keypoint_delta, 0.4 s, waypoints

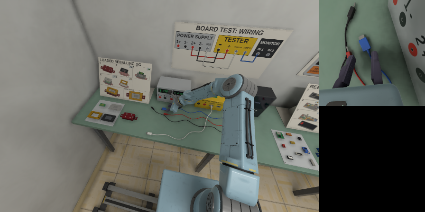R 75 714 611, -63 74 23, 34 0 94, 36. Base. Camera 748, 0 76 65, 100 0 0

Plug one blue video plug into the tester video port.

R487504512501501494492500487 B500500500
